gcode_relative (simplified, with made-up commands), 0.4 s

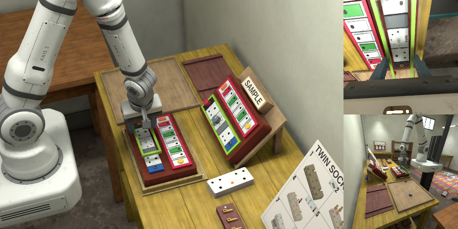R 384 98 92, 0 28 -96, -100 0 0, 56. Base. Camera 177 -1162 1225, 18 74 -65, 96 -28 -6

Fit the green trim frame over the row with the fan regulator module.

G91 G1 X-0.5 Y-34.7 Z-4.6 A0.0 B0.0 C0.0 S49.9
